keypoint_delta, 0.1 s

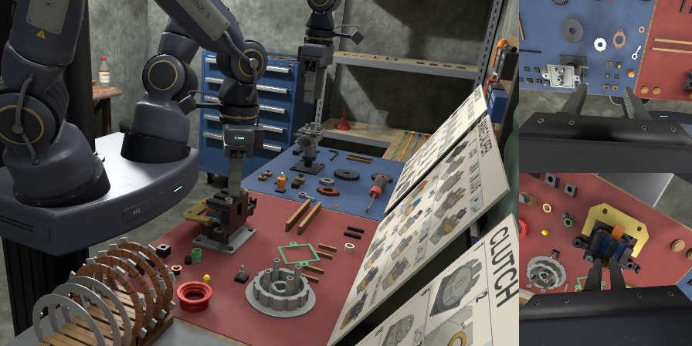R -23 304 750, 0 100 -2, -11 2 99, 12. L 144 187 1081, 0 100 0, -40 0 -92, 60. Base. Camera 411, 3 34 94, 100 -8 0

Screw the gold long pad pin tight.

R501501500485499507510499493 L500500500500500500500500500 B500500500
